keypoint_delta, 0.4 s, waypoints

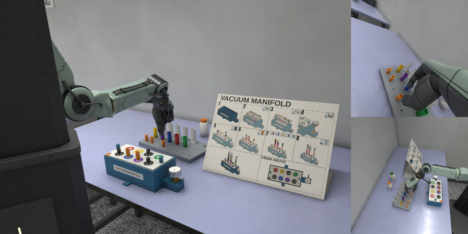R -87 443 1216, 0 100 7, 14 -7 99, 14, tips 20 33 149, 21 79 150, 8 52 90, -14 49 80. Base. Camera 545, -2 31 95, 100 6 0

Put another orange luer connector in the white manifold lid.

R499551500502501495503501503t500500500i500500500m500500500r500500499 B500500500
